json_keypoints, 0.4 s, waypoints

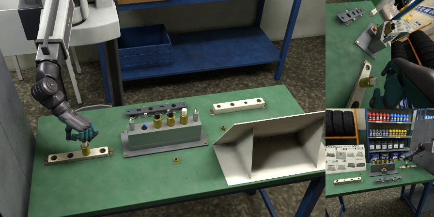R 651 7 86, 29 -10 -95, 33 94 0, 19, tips 17 21 105, 17 75 105, 6 36 87, -8 31 79, -18 32 71. Base. Camera 1531 130 1014, -72 14 -68, 21 98 -1
{"arm": {"points": [616.3, 19.7, 200.2, 644.9, -11.4, 86.2, 657.7, 25.7, 86.1], "thumb": [16.7, 21.2, 104.8], "index": [16.6, 74.7, 105.5], "middle": [6.1, 36.2, 86.5], "ring": [-8.3, 31.4, 78.5], "little": [-18.3, 32.3, 70.7]}, "base": [0.0, 0.0, 0.000]}

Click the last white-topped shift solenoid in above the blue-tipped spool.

{"arm": {"points": [617.0, 22.9, 195.7, 645.6, -6.8, 81.6, 657.6, 26.5, 81.5], "thumb": [17.2, 24.7, 103.8], "index": [17.1, 70.7, 105.5], "middle": [6.1, 36.4, 86.5], "ring": [-8.6, 31.1, 77.4], "little": [-17.9, 32.3, 71.1]}, "base": [-0.2, -0.3, 0.000]}
